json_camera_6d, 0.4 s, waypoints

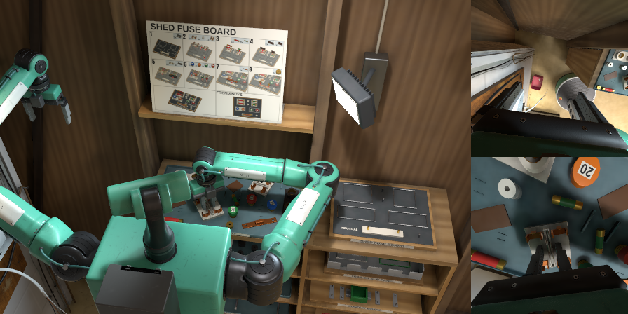R -94 164 1792, 2 72 69, 92 -28 27, 24. L -589 -124 1652, 2 72 69, 99 9 -12, 110. Base. Camera 1387, -2 -72 -69
{"right": {"position": [-0.094, 0.164, 1.792], "rotation": [-0.393, -0.635, 0.666, 0.919, -0.283, 0.272], "gripper": 0.024}, "left": {"position": [-0.589, -0.124, 1.652], "rotation": [0.148, -0.686, 0.712, 0.989, 0.089, -0.120], "gripper": 0.110}, "base": [0.000, 0.000, 0.000]}

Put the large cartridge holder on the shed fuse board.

{"right": {"position": [-0.093, 0.164, 1.792], "rotation": [-0.393, -0.635, 0.665, 0.920, -0.283, 0.272], "gripper": 0.000}, "left": {"position": [-0.589, -0.124, 1.652], "rotation": [0.148, -0.687, 0.712, 0.989, 0.090, -0.119], "gripper": 0.110}, "base": [0.000, 0.000, 0.000]}
